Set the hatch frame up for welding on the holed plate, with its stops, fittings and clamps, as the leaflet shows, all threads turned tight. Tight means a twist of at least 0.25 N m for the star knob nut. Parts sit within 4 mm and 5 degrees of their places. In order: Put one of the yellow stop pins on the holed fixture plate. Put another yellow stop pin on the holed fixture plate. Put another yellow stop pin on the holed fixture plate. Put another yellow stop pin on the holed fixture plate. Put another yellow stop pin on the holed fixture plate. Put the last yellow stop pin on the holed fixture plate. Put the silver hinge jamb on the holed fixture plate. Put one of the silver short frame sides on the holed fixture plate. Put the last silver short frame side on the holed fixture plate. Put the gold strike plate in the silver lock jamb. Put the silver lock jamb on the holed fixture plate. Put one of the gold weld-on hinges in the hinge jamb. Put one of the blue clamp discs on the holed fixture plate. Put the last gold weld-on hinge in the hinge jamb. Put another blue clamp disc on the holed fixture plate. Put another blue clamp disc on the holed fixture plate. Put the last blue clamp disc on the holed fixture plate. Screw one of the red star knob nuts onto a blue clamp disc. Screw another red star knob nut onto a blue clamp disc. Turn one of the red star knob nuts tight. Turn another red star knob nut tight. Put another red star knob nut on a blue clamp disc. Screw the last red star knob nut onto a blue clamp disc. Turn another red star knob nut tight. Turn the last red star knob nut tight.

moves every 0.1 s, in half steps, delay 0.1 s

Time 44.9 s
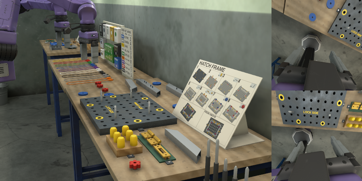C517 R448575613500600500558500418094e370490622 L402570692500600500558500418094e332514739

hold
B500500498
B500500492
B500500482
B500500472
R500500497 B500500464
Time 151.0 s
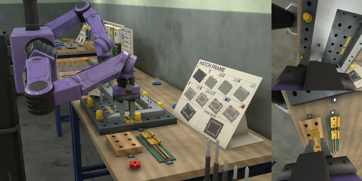C517 R489619544500600500594500534027e425580493 L461614631500600500594500535040e430525701

hold
hold
hold
hold
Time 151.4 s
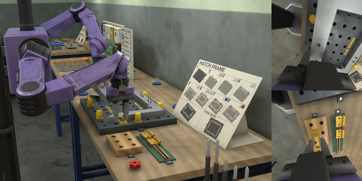C517 R486619543500600500594500534027e421580492 L458614630500600500594500535040e426525700

hold
L494494500
L494496500
L494506500
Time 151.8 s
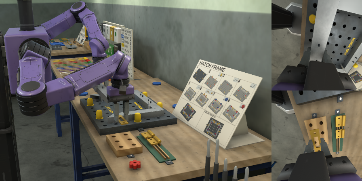C517 R486619543500600500594500534027e421580492 L457614629500600500594500535040e426525700

L493520498
L492542497
L492558497
L494558500
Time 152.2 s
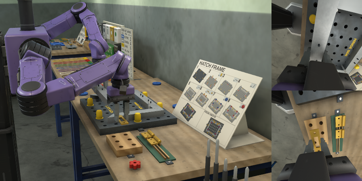C517 R486619543500600500594500534027e421580492 L456618629500600500594500535040e428527699

L497548500500502500500
L497526500
L497512500
hold
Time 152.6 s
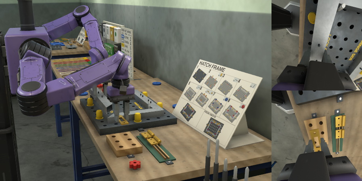C517 R486619543500600500594500534027e421580492 L456625629500600500594500534040e430530698

hold
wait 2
L500496500
L501498501
L501500501
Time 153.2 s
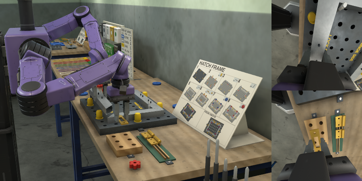C517 R486619543500600500594500534027e421580492 L456626629500600500594500534040e430531698

L501504501
L501506501
L500506500
L500506500
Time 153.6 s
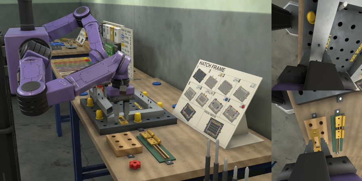C517 R486619543500600500594500534027e421580492 L456627629500600500594500534040e430531698

L500506500
L500508500
L500510500
L500510500
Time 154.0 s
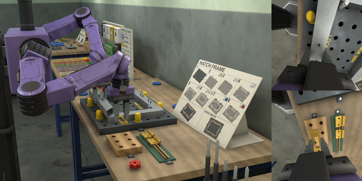C517 R486619543500600500594500534027e421580492 L457629629500600500594500534040e431533697

L500512500
L499512501
L499512501
L499512501
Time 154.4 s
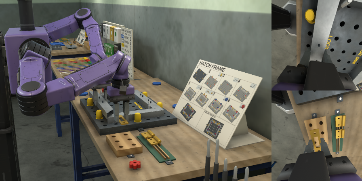C517 R486619543500600500594500534027e421580492 L457632629500600500594500534040e431534697

L500510500
L500510500
L500512500
L499512501
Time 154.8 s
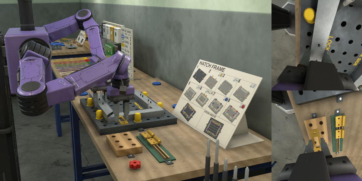C517 R486619543500600500594500534027e421580492 L457634629500600500594500534040e432535697

L499512501
L499510501
hold
L499504499500500500514
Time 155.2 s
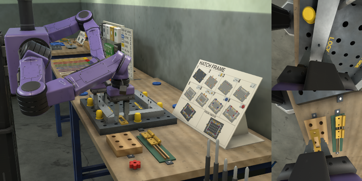C517 R486619543500600500594500534027e421580492 L457636629500600500594500534040e433536696

hold
hold
hold
hold
hold
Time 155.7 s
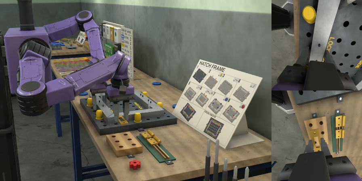C517 R486619543500600500594500534027e421580492 L457637629500600500594500534054e433537696

R495492513 L499484501
R491486525 L498464504500496500500
R482482552 L496430520500484500500
R473480577e540432496 L490408542500466500503
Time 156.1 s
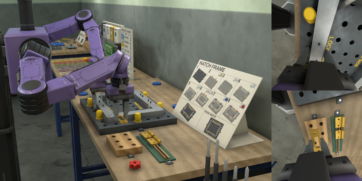C517 R485618545500600499594500534027e422579491 L457634629500600500594500535054e432536697

R463484608 L480412578500436500500
R455490628 L470432615500406500500e423446599
R449496642 L460460646500380500500
R448498647e605322566 L457480665500364500505
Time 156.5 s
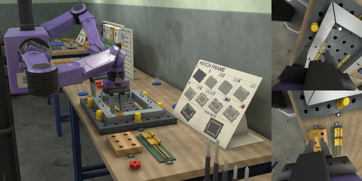C517 R479616563500600499594500534027e434559493 L453621644501600500572500570057e421526711

R446500648 L454492674500354500500
R445502652 L449498678500350500503
R445502652 L442500676501350501500
R445500655e591406648 L434502673500348503503
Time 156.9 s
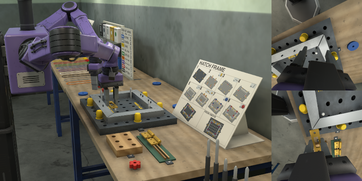C517 R472616585500600498594500533027e451534509 L447620670501600500504500600065e402525730

R443500653 L424502668500348503500
R446500651 L416502660500352500503
R451500627 L421502630501376501500
R461500602 L434502599501402501500
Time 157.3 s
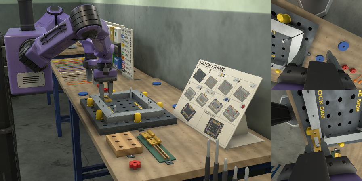C517 R464616607500600498594500534027e462523533 L435620695501600500433501575071e373534744

R469500578e523488577 L449502574501422501500
R478500564 L458502566501434501500
R479500557503500500500 L462502562501440501500
R482502552 L464510558501444501500
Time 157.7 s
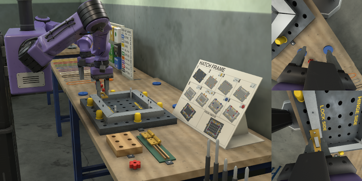C517 R460616618500600499594500534027e464521545 L428620707501600500410501544071e356549748

R483504546 L464516552500446503500
R486508540 L464524550500448503500
R487510536 L464524552500448503500
R490514534 L464530552501448501500
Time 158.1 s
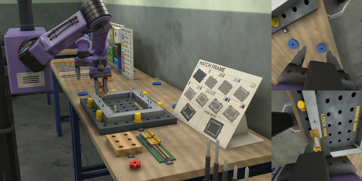C517 R458617624500600500594500534027e465521550 L424622714501600499402501521071e347573745

R489532529 L465556554501450501500
R491550525e518526543 L467582550501456501500
R494558517 L477588537503468503500
R498550510 L486574521
